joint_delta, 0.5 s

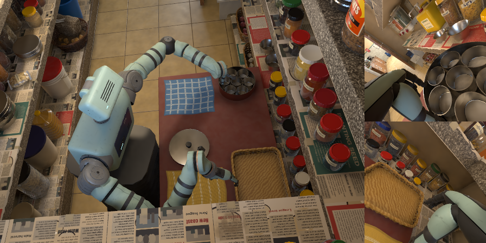R joints 64 29 -25 105 86 -141 101, 550 -110 1042, 0 0 -100, 100 0 0, 81, tips 13 -10 103, 18 89 104, 3 90 105. L joints 38 80 -39 96 88 -119 155, 456 534 893, 1 0 -100, 1 -100 0, 48, tips 13 2 104, 12 -80 106, 5 -37 62. Torso joints 241. Base. Camera 616 -570 2270, -20 49 -85, 97 21 -11

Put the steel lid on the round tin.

R500500500499499500500500 L440554531663435597376499t500499500i500501500m500500500 B500500500
